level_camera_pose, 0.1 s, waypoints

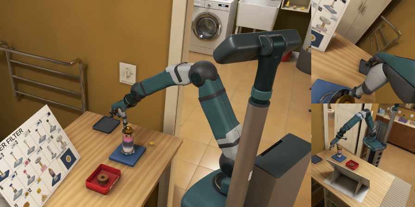R -131 863 1307, 0 100 0, -74 0 67, 53, tips 18 2 125, 15 96 125, 6 43 74. Base. Camera 1020, 3 50 87, 100 -5 0
R467716577500600500426500567053t500500500i500500500m500500500 B500500500

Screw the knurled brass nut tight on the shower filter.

R472716579500600500425500566061t499491498i500501500
